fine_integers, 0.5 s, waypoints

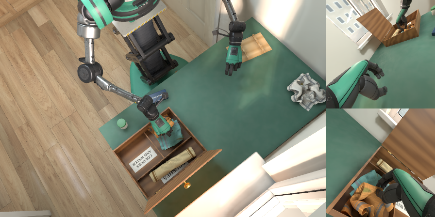R 569 -253 861, 1 0 -100, 100 4 1, 0, tips 17 41 123, 23 57 125, 7 56 125, -10 43 56, -22 42 51. L 522 193 904, 19 -17 -97, -69 68 -26, 30, tips 14 -24 125, 24 -69 126, 6 -69 126, -10 -40 66, -22 -39 59. Base. Camera 951 -352 2203, -34 11 -93, 59 80 -12
56945,-25333,86112,21689,22632,20,0,1683,4111,12315,2335,5651,12498,657,5562,12461,-1020,4332,5573,-2187,4174,5067,52244,19261,90437,-11591,27789,-3570,2967,1450,-2446,12466,2352,-6925,12566,650,-6901,12559,-998,-3998,6584,-2157,-3882,5939,0,0,0

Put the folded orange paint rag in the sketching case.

60144,-25190,84112,21608,22528,251,0,1652,5424,11807,2194,4852,12195,596,4876,12139,-1033,4361,5553,-2133,4136,5133,52223,19192,90363,-11603,27847,-3563,2967,1473,-2489,12471,2348,-6880,12563,647,-6909,12556,-1006,-4014,6548,-2093,-3897,5926,13,1,0
